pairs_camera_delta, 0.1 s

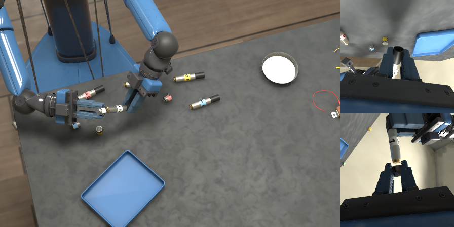R -203 -8 1556, 98 11 -15, 8 -97 -23, 19. L -119 -21 1614, -47 75 47, 56 66 -50, 19. Base. Camera 1553, 4 -43 -90

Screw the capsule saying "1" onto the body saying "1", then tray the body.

R: position x=+4 y=+0 z=+3 rotation rx=+0.0 ry=-0.2 rz=+0.1 grip=-19 | L: position x=+0 y=+0 z=+0 rotation rx=+0.0 ry=+0.0 rz=+0.0 grip=-19 | base forward=+0 left=+0 turn_left=+0.0
